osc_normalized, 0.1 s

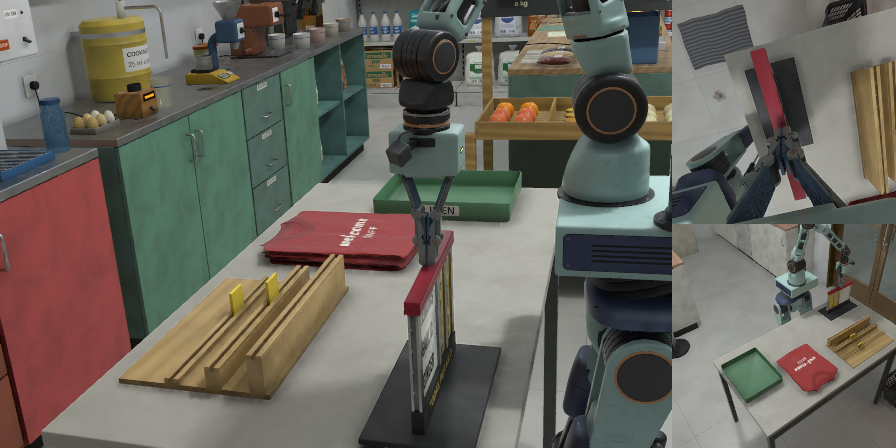R 273 245 1061, 2 -1 -100, 100 -1 2, 0. Base. Camera 51 1332 1498, 30 -90 -33, -95 -29 -7

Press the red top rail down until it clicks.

[-0.009, -0.010, 0.012, 0.002, 0.011, 0.000, 1.00, 0.000, 0.000, 0.000]
